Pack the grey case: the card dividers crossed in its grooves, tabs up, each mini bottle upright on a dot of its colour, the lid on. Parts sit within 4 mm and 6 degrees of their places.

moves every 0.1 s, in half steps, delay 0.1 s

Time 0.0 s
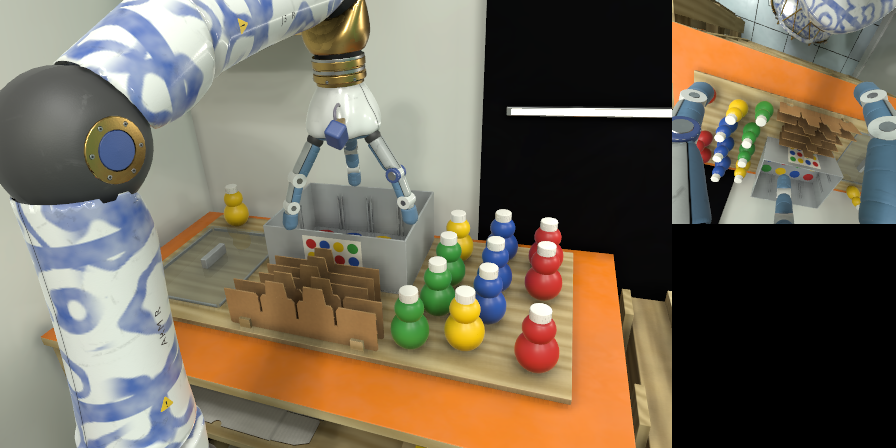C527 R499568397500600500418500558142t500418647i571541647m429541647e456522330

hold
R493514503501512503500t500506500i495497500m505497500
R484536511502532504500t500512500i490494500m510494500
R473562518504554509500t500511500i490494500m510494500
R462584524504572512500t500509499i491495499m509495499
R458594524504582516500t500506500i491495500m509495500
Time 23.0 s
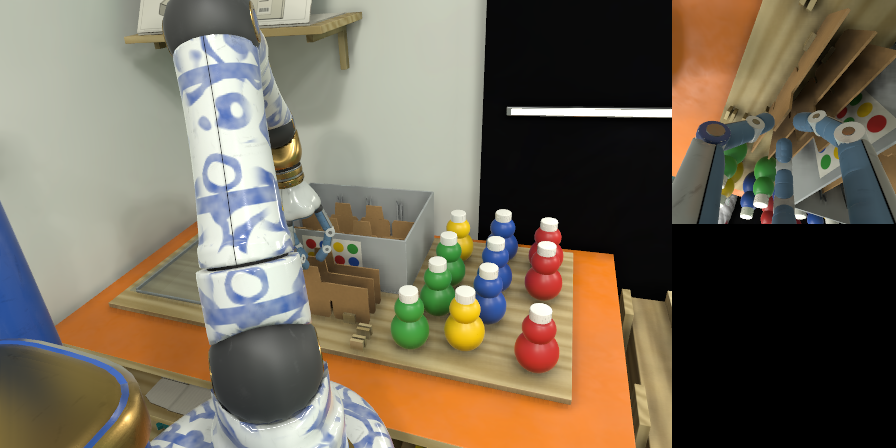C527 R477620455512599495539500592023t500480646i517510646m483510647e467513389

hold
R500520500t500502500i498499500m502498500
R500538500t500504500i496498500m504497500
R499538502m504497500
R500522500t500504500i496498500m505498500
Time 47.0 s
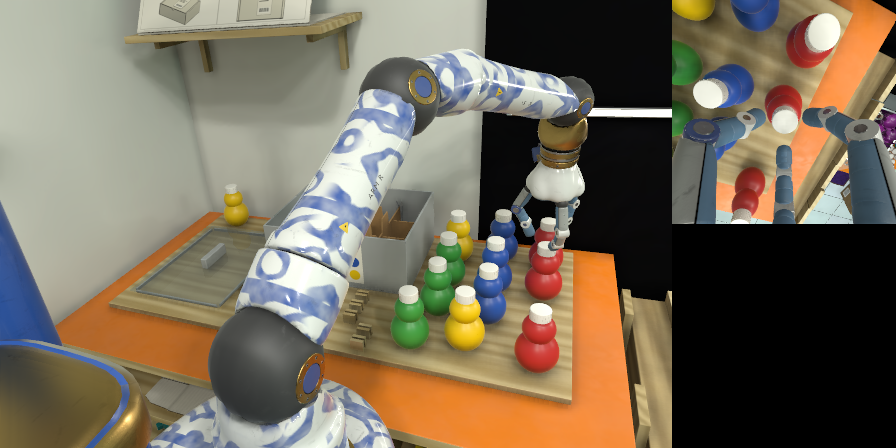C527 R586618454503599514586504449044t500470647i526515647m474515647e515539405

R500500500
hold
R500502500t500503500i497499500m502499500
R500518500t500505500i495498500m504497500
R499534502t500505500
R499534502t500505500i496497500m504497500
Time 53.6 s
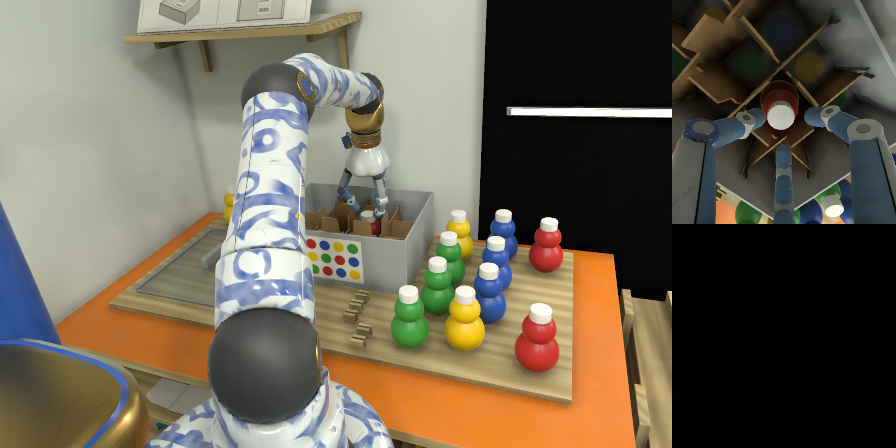C527 R509616499500599514600502490045t500470646i528516647m474515646e478538417

R606486421507544497500
R609496416507548497500
R605504419508548498500
R599512424508544498500e515478474
R574528444507532497500e512494491
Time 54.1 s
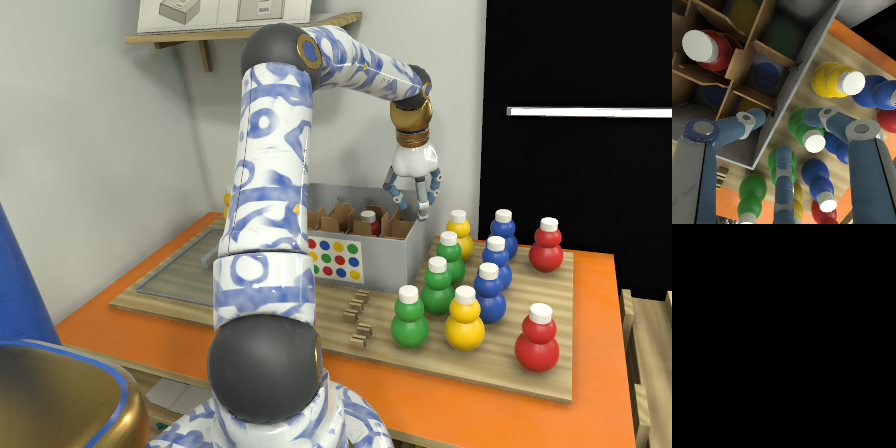C527 R531612482507598519591502458044t500470646i526515647m474515646e482525406

R543542468504518498500e510504503
R518532485501508498500
hold
R500500500500500500500
hold
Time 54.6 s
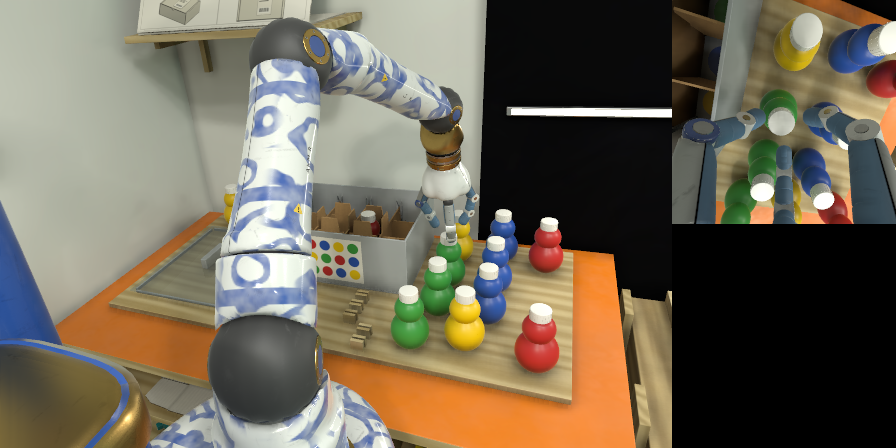C527 R545619471512597521580503440044t500470646i526515647m474515646e484525405

hold
R500520500t500502500i498499500m502499500
R500540500t500505500i496498500m504498500
R500538500i496498500m504498500
R500522500t500505500i496498500m504498500
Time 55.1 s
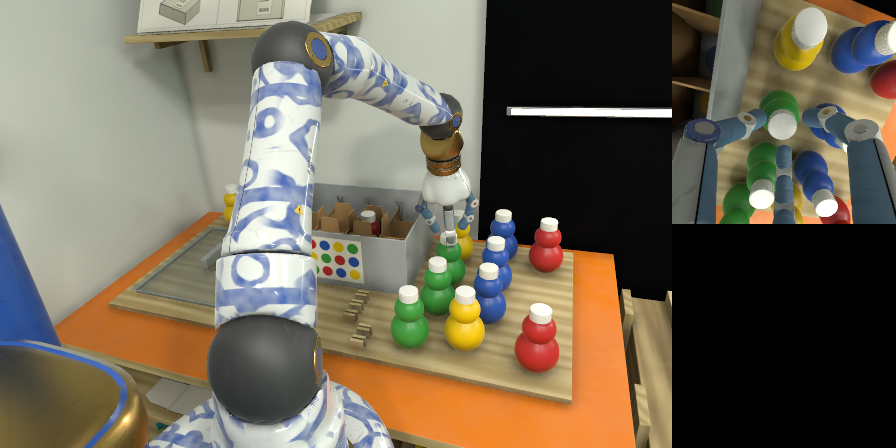C527 R545623471512597521580503440040t500472646i525514647m475514646e485526407

R498508499t500505500i496498500m504498500
Rt500505500i496498500m504498500
Rt500505500i496497500m504498500
Rt500499500i500500499m504497500
R502496501m504497500
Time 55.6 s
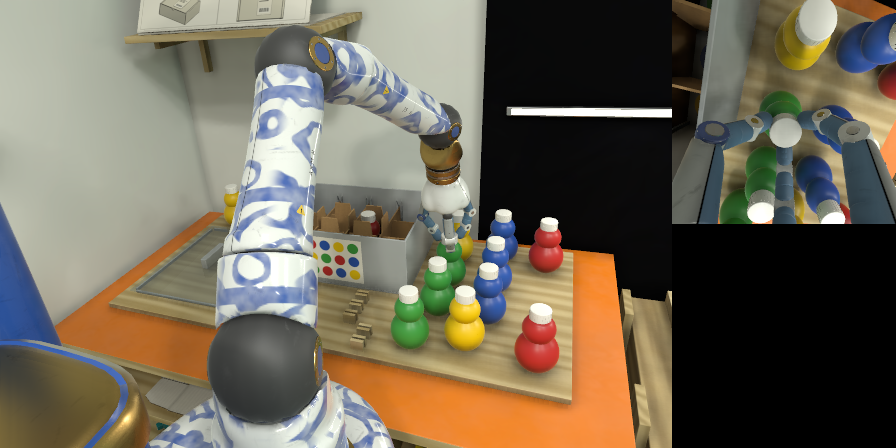C527 R545626471512597521580503440030t500478647i521512647m479512647e485527407

R502490501i500500499m505497499
R501468505t500502499m502499499
R502444513497500501500t500506498i494497498m506497497
R504418528494500499500t500510497i489494496m510494495
R506404544491498499500t500510496i487493495m512493494
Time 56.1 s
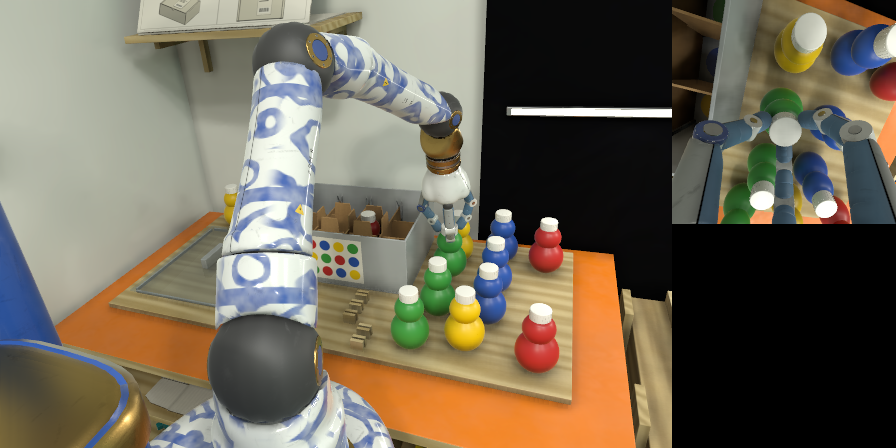C527 R545619472512597521580503440029t500478647i521512646m483510647e485526406

R501400557491498499500t500510496i487492494m513492493
R495404567496496500500t500511495i486491493m515491492
R480420579500494500500t500513494i484490492m516491491
R466438587503490502500
R451464592510488503500t500512495
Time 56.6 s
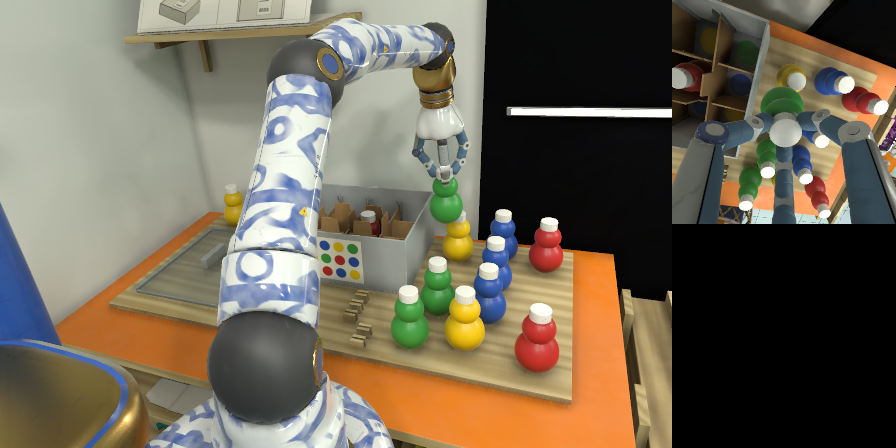C527 R545597485512598516581499442026t500479646i520512646m483510646e488533412

R446484589514488504500
R451498573515488502500
R464504553512492503500
R480504530508496502500
Rt500508497i488494495m511494495
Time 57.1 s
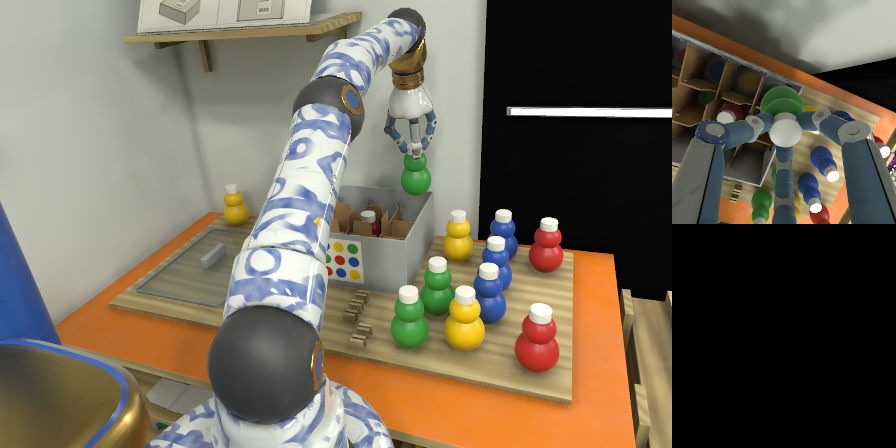C527 R533591508508596525587506451026t500479646i520512646m484510646e493546419

hold
hold
R497522501497500501500
R495546501495500501500
R493564503493500500500
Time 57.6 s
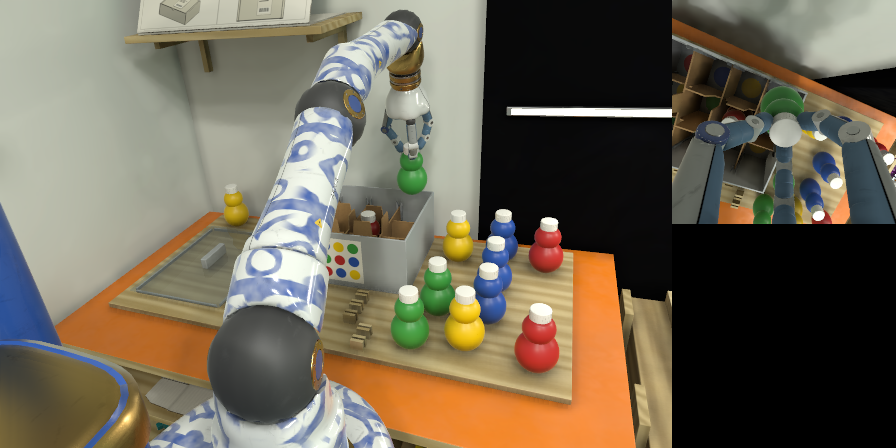C527 R532593509507596526587506451026t500479646i520512646m483510646e494547420

R495570504493500500500
R500578504491500499500
R501582505493500500500
R500582504494500499500
R499574502496500500500
